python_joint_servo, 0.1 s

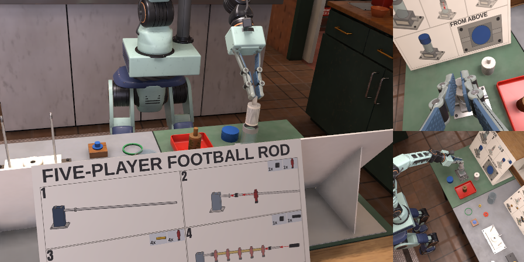R joints -12 14 15 119 -79 20 -86, 588 175 211, 71 2 -71, 3 -100 0, 12. Torso joints 354. Camera 1568 -290 686, -83 26 -50, 26 96 7
arm.servo_j([-0.204, 0.242, 0.263, 2.082, -1.373, 0.354, -1.510])
arm.gripper.move(0.012)
torso.move(0.354)

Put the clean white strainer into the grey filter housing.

arm.servo_j([-0.213, 0.252, 0.254, 2.088, -1.419, 0.350, -1.462])
arm.gripper.move(0.007)
